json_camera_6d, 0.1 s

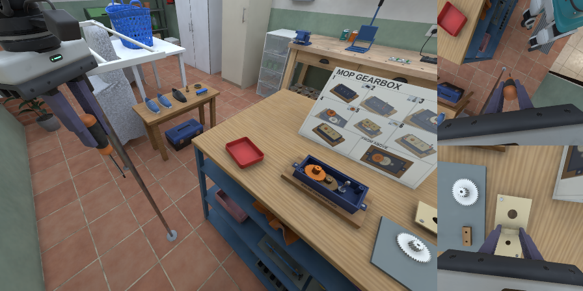R 660 231 443, 0 71 70, 73 -48 49, 49. L -258 -22 352, 0 71 70, -21 68 -70, 29. Camera 1369, 0 -71 -70
{"right": {"position": [0.660, 0.231, 0.443], "rotation": [-0.686, -0.511, 0.518, 0.727, -0.479, 0.492], "gripper": 0.049}, "left": {"position": [-0.258, -0.022, 0.352], "rotation": [0.977, 0.147, -0.154, -0.213, 0.685, -0.697], "gripper": 0.029}}

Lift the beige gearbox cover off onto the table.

{"right": {"position": [0.660, 0.238, 0.451], "rotation": [-0.686, -0.513, 0.517, 0.728, -0.479, 0.490], "gripper": 0.039}, "left": {"position": [-0.258, -0.022, 0.351], "rotation": [0.977, 0.147, -0.154, -0.213, 0.685, -0.697], "gripper": 0.000}}
